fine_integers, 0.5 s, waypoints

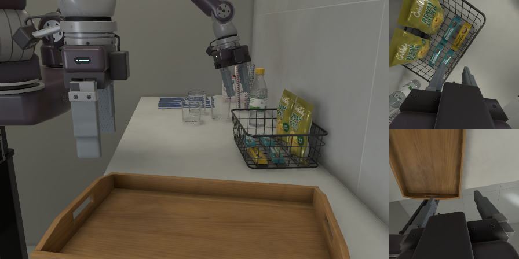R 294 -458 222, 0 1 -100, 0 -100 -1, 94. L 584 86 187, 22 -14 -97, -91 -38 -15, 43. Camera 404 -930 369, 5 96 -28, 100 -5 0
29429,-45770,22249,-31348,1,-3,9400,58373,8612,18673,-25681,17528,-4062,4346

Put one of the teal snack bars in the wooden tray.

29403,-46174,22249,-31417,9,11,9400,64266,6300,13673,-21857,21809,-5302,4346
